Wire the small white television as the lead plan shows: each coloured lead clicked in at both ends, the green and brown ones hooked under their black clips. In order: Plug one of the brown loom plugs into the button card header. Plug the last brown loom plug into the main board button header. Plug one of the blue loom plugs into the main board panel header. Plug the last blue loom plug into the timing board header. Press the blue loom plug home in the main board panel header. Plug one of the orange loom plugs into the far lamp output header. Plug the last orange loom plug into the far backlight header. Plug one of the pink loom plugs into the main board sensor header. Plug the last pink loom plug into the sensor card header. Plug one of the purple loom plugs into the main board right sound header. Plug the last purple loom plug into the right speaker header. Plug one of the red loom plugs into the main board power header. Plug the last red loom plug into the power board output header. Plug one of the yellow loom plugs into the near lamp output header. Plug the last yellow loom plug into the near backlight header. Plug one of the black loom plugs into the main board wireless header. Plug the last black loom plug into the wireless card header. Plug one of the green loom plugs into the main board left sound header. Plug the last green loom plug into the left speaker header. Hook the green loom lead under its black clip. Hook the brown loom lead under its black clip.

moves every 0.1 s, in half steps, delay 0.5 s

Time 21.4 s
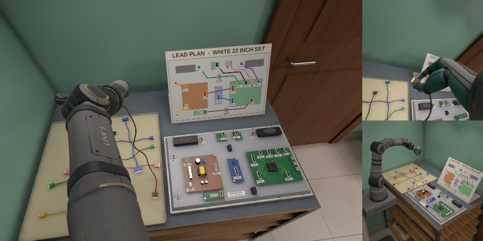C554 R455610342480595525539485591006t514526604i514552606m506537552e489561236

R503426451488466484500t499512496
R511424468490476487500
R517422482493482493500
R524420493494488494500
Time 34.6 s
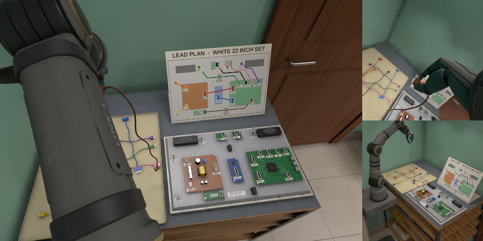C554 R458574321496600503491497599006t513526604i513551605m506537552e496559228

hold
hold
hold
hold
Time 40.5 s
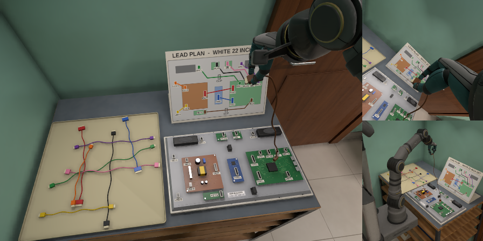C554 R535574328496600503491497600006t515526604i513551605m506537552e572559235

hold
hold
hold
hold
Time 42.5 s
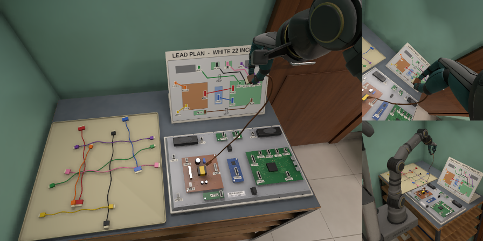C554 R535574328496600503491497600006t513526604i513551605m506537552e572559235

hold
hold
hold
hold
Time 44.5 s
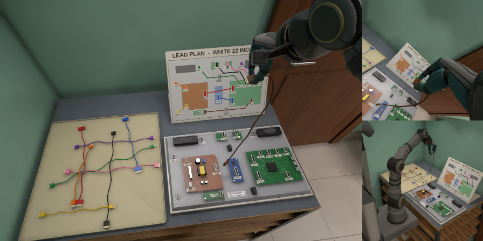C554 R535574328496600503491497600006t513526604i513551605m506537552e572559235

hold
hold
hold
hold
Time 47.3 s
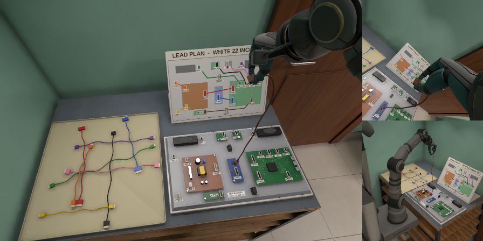C554 R535574328496600503491497600006t513526604i513551605m506537552e572559235

hold
R505500504
R509500506
R517500513
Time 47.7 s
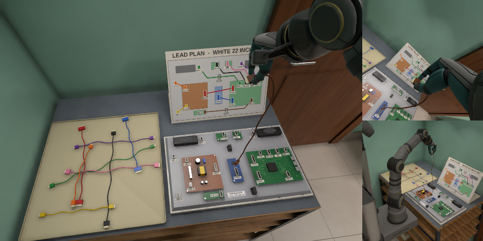C554 R535574328496600503491497600006t513526604i513551605m506537552e572559235

R525498518
R535498526
R542500530
R550500535
R555500539
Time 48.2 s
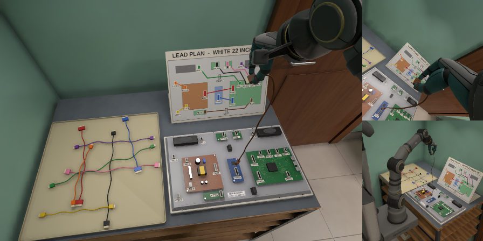C554 R535574329496600503491497600006t513526604i513551605m506537552e572559236

R559500543
R564502547
R576502554
R583506559
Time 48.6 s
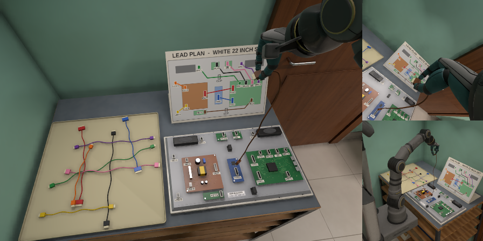C554 R541574333496600503491497600006t513526604i513551605m506537552e571559238

R588510563
R589516565
R583524559
R576530554
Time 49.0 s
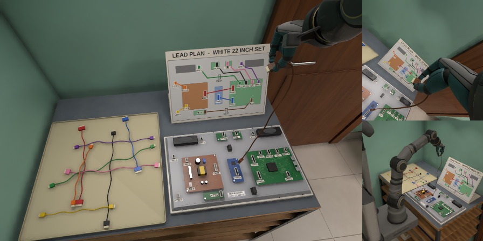C554 R549574339496600503491497600006t513526604i513551605m506537552e570559241

R563534546
R554534538
R541532529
R531524521
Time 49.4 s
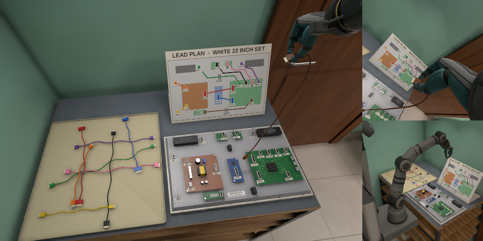C554 R565576350496600503491497600006t513526604i513551605m506537552e570563252

R518518515
R513512510
R506508506
R504508502
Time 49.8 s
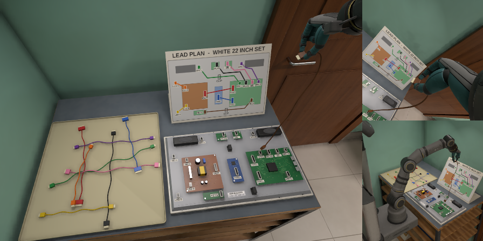C554 R574581356496600503491497600006t513526604i513551605m506537552e571565257

R501508502
R500508500
R500506500
R500506500
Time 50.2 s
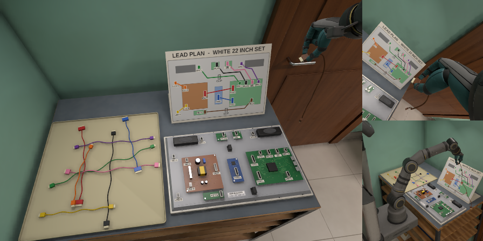C554 R578585359496600503491497600006t513526604i513551605m506537552e572566260

hold
R501504502
R503504501
R503504501
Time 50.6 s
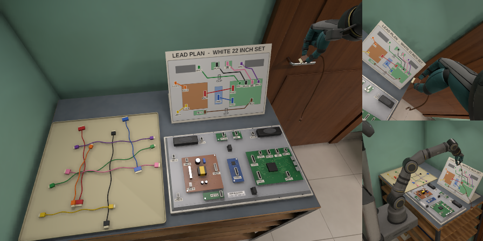C554 R579586359496600503491497600006t513526604i513551605m506537552e572566259

R502504499
R500504500
hold
R501502502
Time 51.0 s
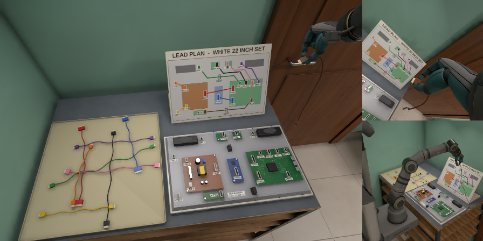C554 R579587359496600503491497600006t513526604i513551605m506537552e572565259

R501502502
hold
hold
hold
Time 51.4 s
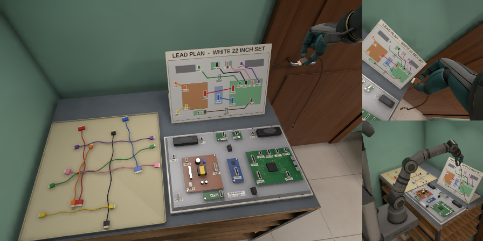C554 R579588359496600503491497600006t513526604i513551605m506537552e572565259

hold
hold
R502500499
R501500497
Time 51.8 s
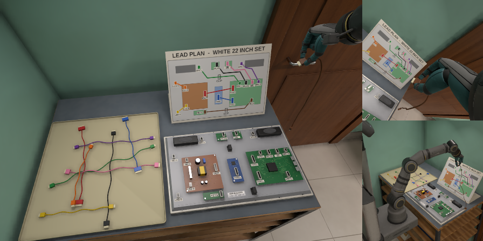C554 R579588359496600503491497600006t513526604i513551605m506537552e572565259

hold
hold
hold
hold
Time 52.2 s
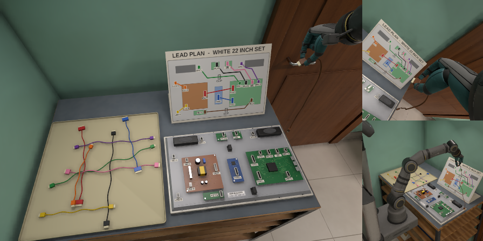C554 R579588359496600503491497600006t513526604i513551605m506537552e572565259

hold
hold
hold
hold
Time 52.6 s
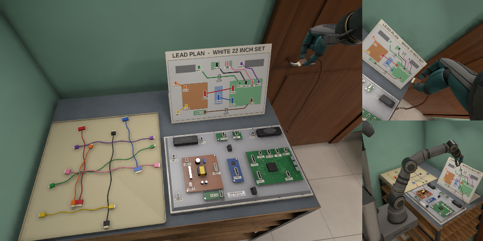C554 R579588359496600503491497600006t513526604i513551605m506537552e572565258

hold
hold
hold
hold
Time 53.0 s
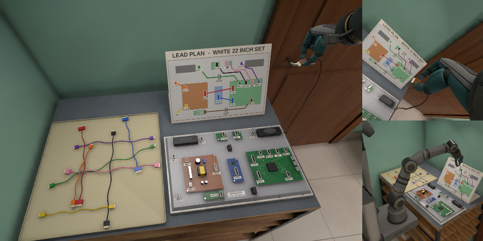C554 R579588359496600503491497600006t513526604i513551605m506537552e572565258

hold
hold
hold
hold
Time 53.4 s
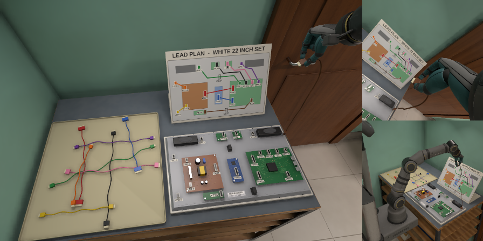C554 R579588359496600503491497600006t513526604i513551605m506537552e572565258

hold
hold
R494500483
R487502463
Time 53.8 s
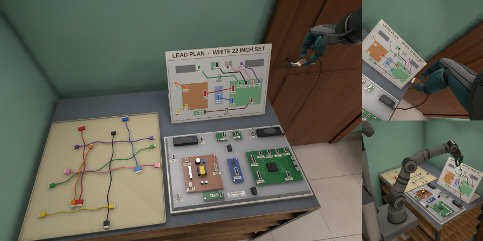C554 R579588359496600503491497600006t513526604i513551605m506537552e572565258

R479502447
R478504441
R476512442
R473522444
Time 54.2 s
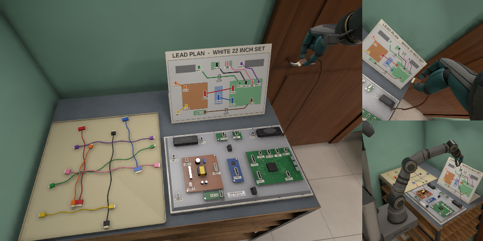C554 R579588359496600503491497600006t513526604i513551605m506537552e572565258

R465542447
R459560448
R454574448
R454580448
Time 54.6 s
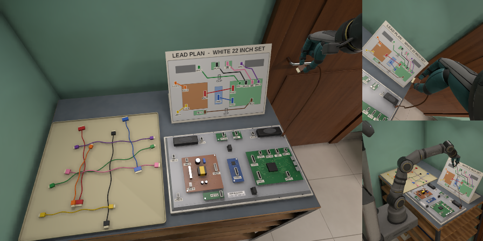C554 R576589352496600503491496600006t513526604i513551605m506537552e572562249

R454580448
R452582449
R452582449
R452582449
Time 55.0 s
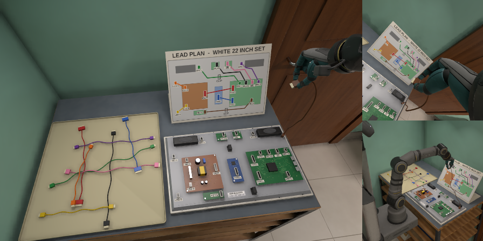C554 R570595343496600503491496600006t513526604i513551605m506537552e574559238

R452582449
R454580451499498498500
R455578453499498487500
R455574453500498474500
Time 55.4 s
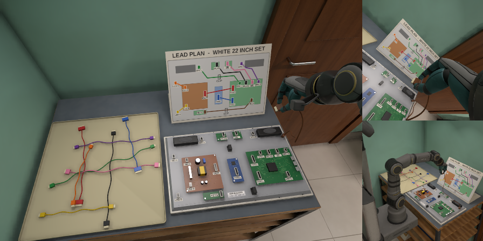C554 R562608334496600503491496600006t513526604i513551605m506537552e577558229

R453574454503500463500
R454572456504500457500
R453570458505500455500
R456570459504498453500
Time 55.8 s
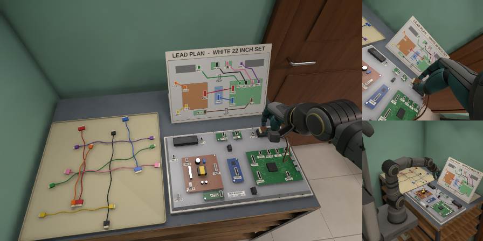C554 R554622326496600503491496600006t513526604i513551605m506537552e577559224

R454570460506498452500
R454570460506498452500
R454568460507498454500
R454570460507498454500
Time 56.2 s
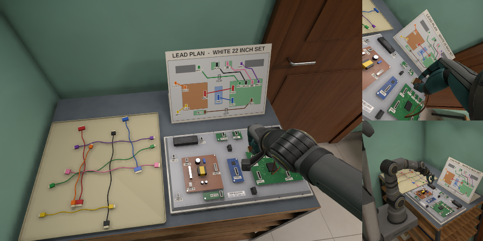C554 R547634318514599504490498599006t513526604i513551605m506537552e574559224

R455570457507498454500
R456572459507500454500e414550600
R461572463505500459500
R469572469505500466500
